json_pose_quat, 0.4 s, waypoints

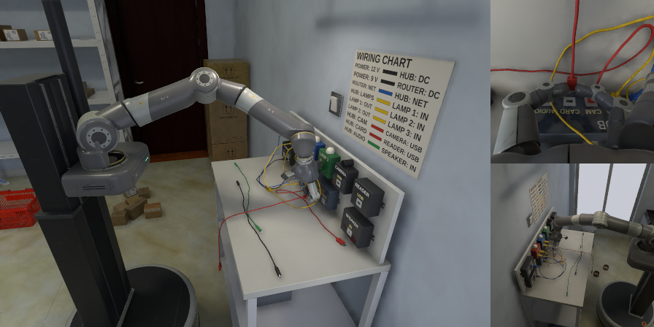R 803 66 48, 19 11 -98, -24 97 6, 9, tips 0 -18 158, 30 126 156, 0 15 160, -30 124 157. Camera 507 -860 671, 4 89 -45, 100 -4 -1
{"arm": {"position": [0.803, 0.066, 0.048], "rotation": [0.101, -0.116, 0.987, 0.044], "gripper": 0.009, "thumb": [0.000, -0.018, 0.158], "index": [0.030, 0.126, 0.156], "middle": [0.000, 0.015, 0.160], "ring": [-0.030, 0.124, 0.157]}}

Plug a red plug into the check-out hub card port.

{"arm": {"position": [0.785, 0.061, 0.061], "rotation": [0.113, -0.110, 0.987, 0.042], "gripper": 0.000, "thumb": [0.000, -0.011, 0.154], "middle": [0.000, 0.005, 0.154]}}
